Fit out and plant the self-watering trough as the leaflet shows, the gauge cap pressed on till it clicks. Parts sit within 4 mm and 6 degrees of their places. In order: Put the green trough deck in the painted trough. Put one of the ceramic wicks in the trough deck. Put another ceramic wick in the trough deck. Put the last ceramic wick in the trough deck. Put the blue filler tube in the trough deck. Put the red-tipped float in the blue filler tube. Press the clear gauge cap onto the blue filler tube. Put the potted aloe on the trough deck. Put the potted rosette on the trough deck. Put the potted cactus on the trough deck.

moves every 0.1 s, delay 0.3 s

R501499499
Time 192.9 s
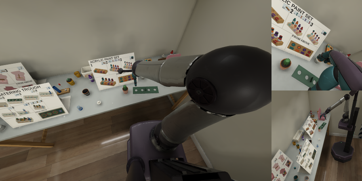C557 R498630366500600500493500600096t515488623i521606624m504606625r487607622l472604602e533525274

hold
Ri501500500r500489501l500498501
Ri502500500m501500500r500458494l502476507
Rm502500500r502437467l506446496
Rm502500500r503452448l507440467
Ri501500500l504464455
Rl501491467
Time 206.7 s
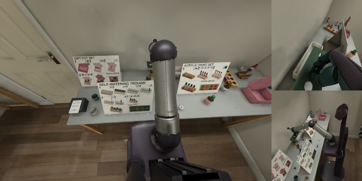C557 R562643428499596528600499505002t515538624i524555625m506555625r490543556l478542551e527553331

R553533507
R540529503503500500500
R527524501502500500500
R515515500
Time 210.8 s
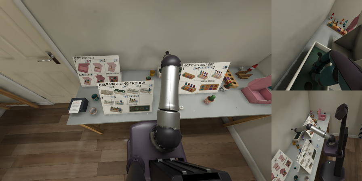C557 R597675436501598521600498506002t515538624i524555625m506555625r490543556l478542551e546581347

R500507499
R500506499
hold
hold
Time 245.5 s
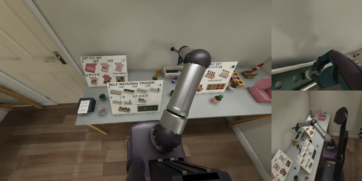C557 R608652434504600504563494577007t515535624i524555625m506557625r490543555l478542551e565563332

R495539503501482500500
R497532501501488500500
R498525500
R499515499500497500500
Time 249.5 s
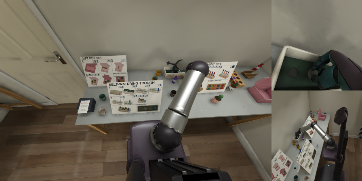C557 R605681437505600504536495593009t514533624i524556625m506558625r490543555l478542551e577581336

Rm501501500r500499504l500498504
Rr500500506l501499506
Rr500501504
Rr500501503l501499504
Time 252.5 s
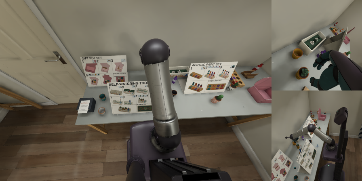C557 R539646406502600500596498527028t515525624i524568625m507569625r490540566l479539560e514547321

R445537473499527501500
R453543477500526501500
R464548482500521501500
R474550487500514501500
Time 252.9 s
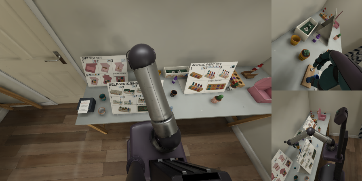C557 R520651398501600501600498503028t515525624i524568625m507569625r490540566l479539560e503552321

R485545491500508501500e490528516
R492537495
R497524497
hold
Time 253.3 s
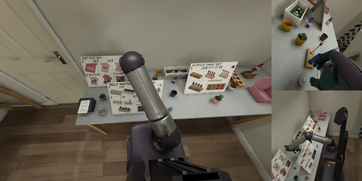C557 R506664391501600500597499477028t515525624i524568625m507569625r490540566l479539560e495562326

hold
hold
hold
hold
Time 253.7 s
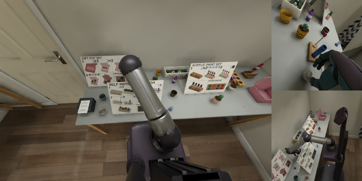C557 R503675390501600500596500472028t515525624i524568625m507569625r490540566l479539560e494567329

hold
hold
R502499499
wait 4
R501510499
R501519499
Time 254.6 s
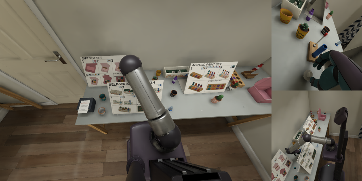C557 R503676389500600500596500472028t515525624i524568625m507569625r490540566l479539560e494568329

R501524499
R502522499
R502514499
hold
hold
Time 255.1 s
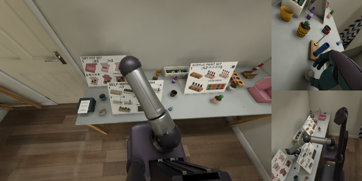C557 R503680389500600500596500472028t515525624i524568625m507569625r490540566l479539560e493570330

Rt500505500i500497500m500496500
hold
Rt500505500i500497500m500496500
Rt500504500i500497500m500496500
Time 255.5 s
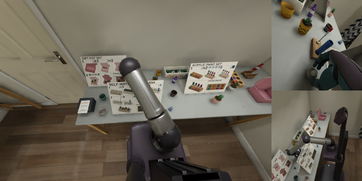C557 R503684389500600500596500472028t515525624i524568625m507569625r490540566l479539560e492572331

Rt500503500i500497500m500496500
Rt500504500i500497500m500496500
Rt500504500i500497500m500496500
Rt500504500i500497500m500496500
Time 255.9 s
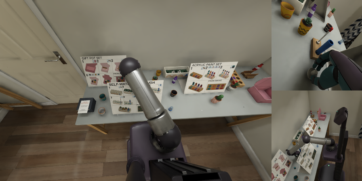C557 R503684389500600500596500472018t515531624i524565625m507564625r490540566l479539560e492572331

Rt500499500i500497501m500501500
Ri500497501m500501500
Ri500495500
Ri500493500
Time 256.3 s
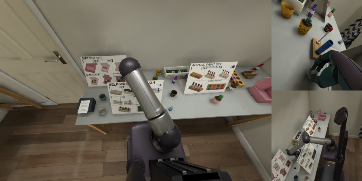C557 R503684389500600500596500472011t515534625i524561625m507560626r490540566l479539560e492572331

Rt500502500i500498500m500499500
Rt500507498i499498498m500497499r500500499l500500499
R500498499t501509497i499498498r500500497l500500497
R500493499t501507498l501500497
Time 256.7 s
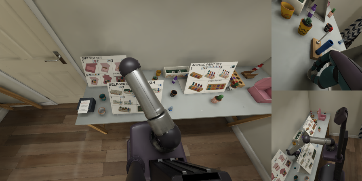C557 R503684389500600500596500472012t515532625i524556626m507561625r490540566l479539560e492572331

R501487499t501507498i499496498m499496498r500500497
R501480499t501508498i498495498r500500497l501501498
R501477499t501509497m500495498l501500498
R501481499i499495499r500500497l500500498
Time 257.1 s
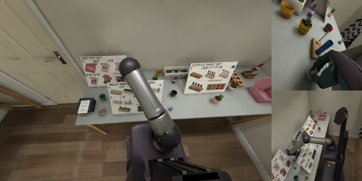C557 R503684389500600500596500472009t515535624i524557625m507560625r490540564l478539558e492572331

Rt501509498l500500498
Rr500501497l500500498
hold
Rl500501498
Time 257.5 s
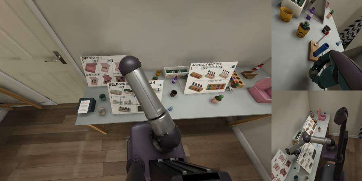C557 R503677389500600500596500472008t515535624i524557625m507559625r490540560l479540555e493568329

Rr499501498
R501496500
R503483501
R506467502500498500500r500502499l500501499
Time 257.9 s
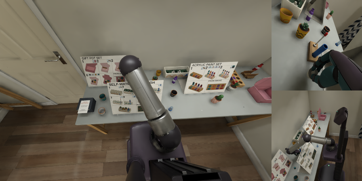C557 R503676389500600500596500472008t515535624i524556625m507559625r490541557l479540552e493568329

R514450506500492500500
R523440511499485500500
R534439517499479500500
R544443522499476500500e531465485
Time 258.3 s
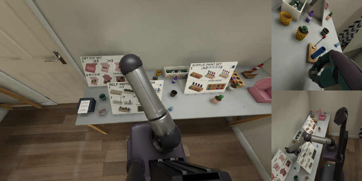C557 R504671390500600500596500473008t515535624i524556625m507559625r490543556l478541551e494566328

R554452527500475500500
R560461531500475500500
R565471533500476499500
R567479535500477499500
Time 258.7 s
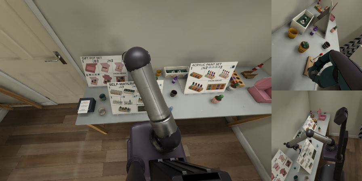C557 R514653396500600499600500494008t515535624i524556625m507559625r490543555l478542550e501554322

R569486535500477499500t502510497m499495498
R570492536500478500500t502512496i499494498m499494498
R571499536501478500500t502513495i498493497m499494497
R570505536501478500500
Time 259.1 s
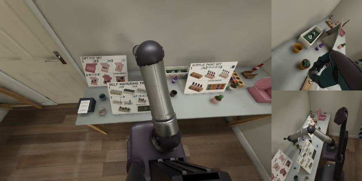C557 R533644406500600499598500520008t515535624i524556625m507559625r490543555l478542550e511548321

R570512536501477499500t502513496i498492497m500493497
R569517535501477499500
R567524534501476499500e552522523
R564530533501476500500
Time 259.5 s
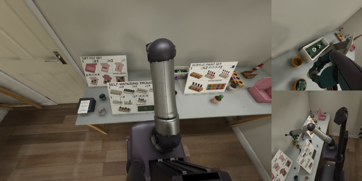C557 R555644418501600498590500543007t515536624i523556625m506559625r490543555l478542550e522549325

R559538530501475500500
R553544527501475500500
R542549521502479500500
R530550515502484500500
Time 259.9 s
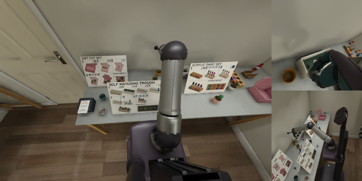C557 R575651429502600498576499564007t516535624i524556625m506559625r490543555l478542550e537555332

R518545509
R508537504t501514496i499493498
R503524501
Rt500509497i499495498m500495498
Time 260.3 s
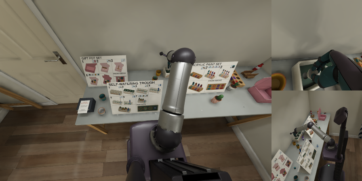C557 R588666435503600499560499580007t516535624i524556625m506559625r490543555l478542550e552565338

hold
hold
hold
hold
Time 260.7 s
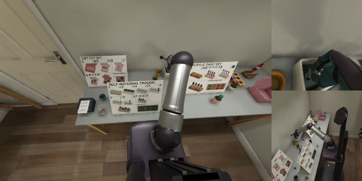C557 R589673436502600500559498581007t515535624i524555625m506559625r490543555l478542550e555571341

hold
hold
R499499499
R498499499
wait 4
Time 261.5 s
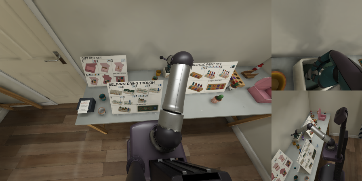C557 R589674436502600500559498581007t515535624i524555625m506559625r490543555l478542550e555572341

hold
R501500497500500499500
R501502497
R500504497
R500506498499500499500
R500507498
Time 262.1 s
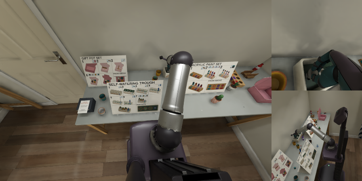C557 R589674436503600500559498581007t515535624i524555625m506559625r490543555l478542550e554572341

R500507499
R500507499
R500507499
R500507499
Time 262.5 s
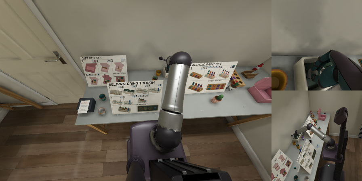C557 R589675436504600500559498581007t515535624i524555625m506559625r490543555l478542550e554572342

R500507499
R500507499
R500507499
R499505499
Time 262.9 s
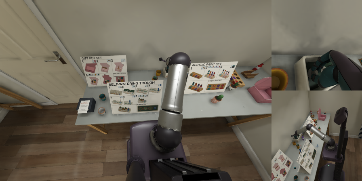C557 R589678435504600499559498581007t515535624i524555625m506559625r490543555l478542550e553574343

R499503499
hold
R500500499
hold
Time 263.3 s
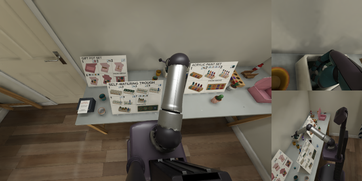C557 R589680435504600499559498581007t515535624i524555625m506559625r490543555l478542550e553575344

hold
Rt501507498i499497499m500496498
Rt500502500i500499500m500499500
Rt500499500i500501500m500501500
Rt500497500i500503500m500504500
Rt500495500i500507500m500506500
R500500499t500494500i500509500m500506500r500499502l500499501
Rt500497500m500502500r500498506l501498505
Ri499503500r500498504l501499504
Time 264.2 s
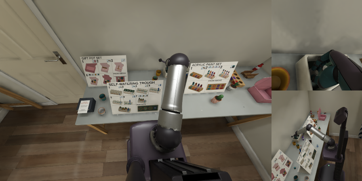C557 R589681436504600499559498581013t515532624i524558625m506562625r490543555l478542550e553576344

Ri499500500m500499500r500498506l501499506
Rr500499505
Rr500499505l500499504
Rr500500502l500500502
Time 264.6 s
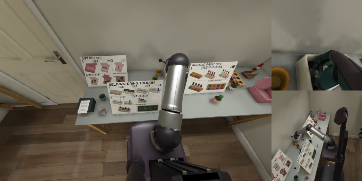C557 R589681435504600499559498581022t515528624i524565625m506565625r490541560l479540555e553576344

Rr500500501
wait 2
R500483499
R499469498t500494500i500506500m500506500
R496459495501505500500t500492500i500509500m500508500
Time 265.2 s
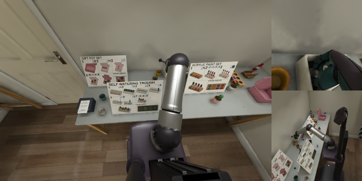C557 R589681436504600499559498581022t515528624i523565625m506565625r490540566l479539560e553576344

R490459491500510500500i500507500
R482465485500517501500e471475491
R476469481500522501500e462477492
R469473474500525501500e456477490
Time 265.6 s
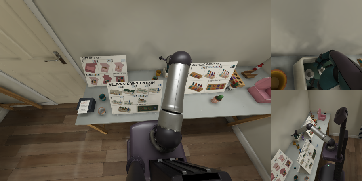C557 R588672435504600500560498580034t515522624i523572625m506572625r490540566l479539560e552571342

R464474470500527500500e452478488
R458476466500527500500
R454477463500527500500
R450478460500527501500
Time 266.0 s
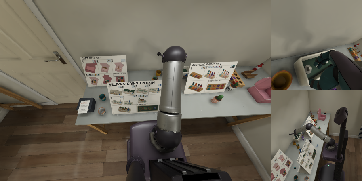C557 R581663429502600499577499564038t515521624i524573625m506573625r490540566l479539560e542564339

R448480457500528501500
R447482456500528501500
R446485455500528500500
R446487456500527500500
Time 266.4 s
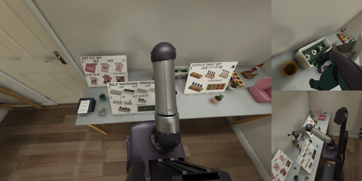C557 R567656418502600499592499539038t515521624i524573625m506573625r490540566l479539560e527556333

R447491456500527500500
R449494458500527501500e477495486
R452498460499527501500
R456503464499527501500
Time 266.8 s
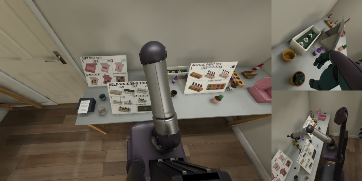C557 R550651405501600500599499511038t515521624i524573625m506573625r490540566l479539560e515551326

R460508467500527501500
R466514472500527500500
R472518477500525500500
R481522483500518500500
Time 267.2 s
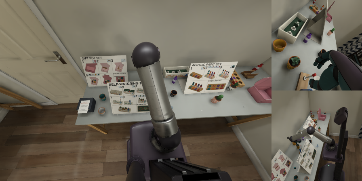C557 R535651393500600500598500482038t515521624i524573625m506573625r490540566l479539560e508550322

R488523489
R494517493
R498510496
hold
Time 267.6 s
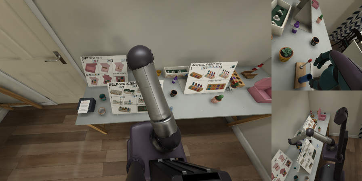C557 R527656387501600501592500460038t515521624i524573625m506573625r490540566l479539560e503553323

hold
hold
hold
hold
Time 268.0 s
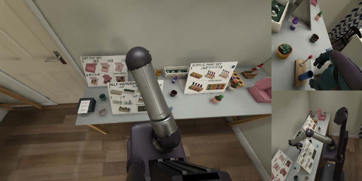C557 R525660385501600501590500457038t515521624i524573625m506573625r490540566l479539560e502555324

hold
R502499500
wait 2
R501509499
R501517499
R501523499499500501500
R501522499
R501519499
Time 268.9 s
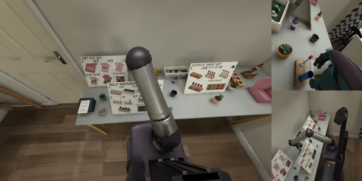C557 R526661385500600501590500457038t515521624i524573625m506573625r490540566l479539560e502556324

R501515499
R501510499
hold
hold
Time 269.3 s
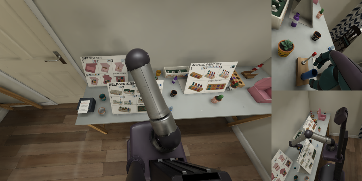C557 R526668385500600500590500457038t515521624i524573625m506573625r490540566l479539560e501559327

Rt500506500i500496500m500495500
hold
Rt500506500i500495500m500495500
Rt500505500i500495500m500495500
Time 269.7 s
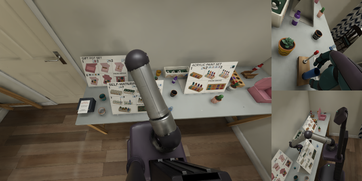C557 R526670385500600500590500457038t515521624i524573625m506573625r490540566l479539560e501561328

Rt500504500i500495500m500495500
Rt500504500i500495500m500495500
Rt500504500i500495500m500495500
Rt500499500i501500500m500498500
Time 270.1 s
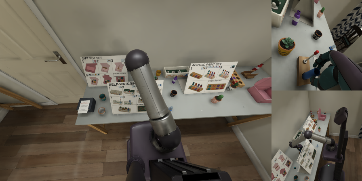C557 R526670385500600500590500457024t515528624i524567625m506567625r490540566l479539560e501561328

Rt501505498i500499499m500499499
Rt501510497i499497499m500498498r500500497l500500497
R501498500t501509498l501500497
R501491500t500507499i499496499m500497499r500500497
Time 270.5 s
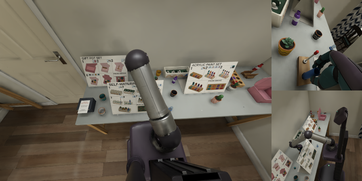C557 R526670385500600500590500457019t515529625i524563626m506562626r490540566l479539560e501561328

R501481499r500500497l501501498
R501466499l500500498
R501453499t501507498r500500497l500500498
R501441499r500500497l500500498e512473480
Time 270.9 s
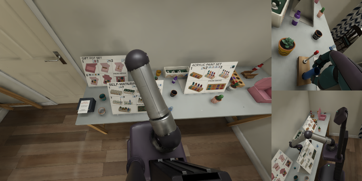C557 R526670385500600500590500457018t515531624i524564626m506563625r490540563l479539557e501561328

R502434499l500501498
R502430499i499495499r500501498l500501498
R502430499500501500500l500501498
R501436499
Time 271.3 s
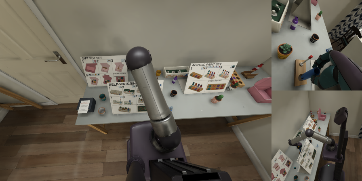C557 R526658385500600500590500457018t515531624i524564625m506563625r490540559l479540554e503554323

R501447499t501508498r500501499l500501499
R501465499
R501481499
Rr499501499
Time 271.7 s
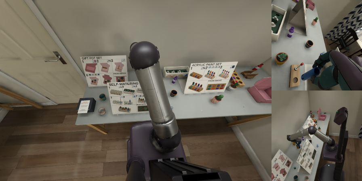C557 R526636386500600500590500456018t515531624i523564626m506563625r490541557l478541552e507546316

hold
hold
hold
B500498500
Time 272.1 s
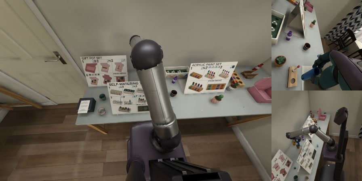C557 R526627386500600500590500456017t515531624i523564626m506563625r490542557l478542551e508544313

B500490500
B500478500
B500465500
B500454500
B500445501
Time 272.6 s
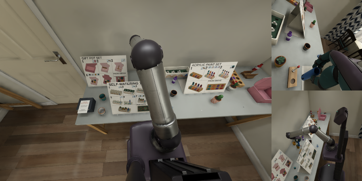C557 R526627386500600500590500456017t515531624i523564626m506563625r490542556l478542551e509543313

B500438501
B500433501
B500431500
B500432500
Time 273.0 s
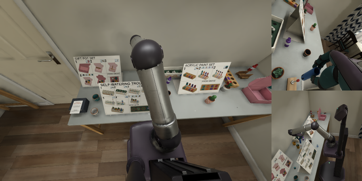C557 R527627386500600500590500456017t515531624i523564626m506563625r490542556l478542551e509543313

B500434501
B500438501
B500445501
B499454500
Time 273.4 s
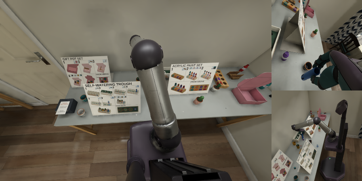C557 R526627386500600500590500456017t515531624i523564626m506563625r490542556l478542551e511544313

Rt500507498i500496499r500501499 B499464500
B500476500
B500488500
hold
